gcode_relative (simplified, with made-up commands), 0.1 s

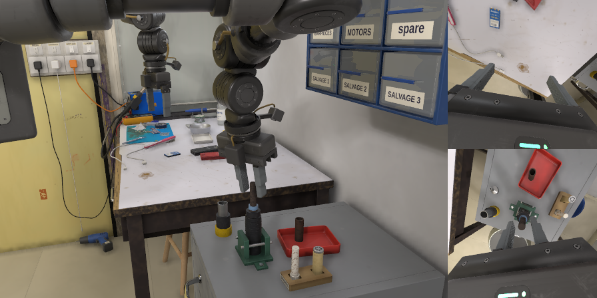R 506 -185 158, 20 6 -98, 26 -97 0, 33. L 541 344 238, 0 0 -100, 0 -100 0, 110. Base. Camera 72 -749 460, 52 80 -29, 83 -55 -3

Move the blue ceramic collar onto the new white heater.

T1 G91 G1 X-0.3 Y0.1 Z-8.3
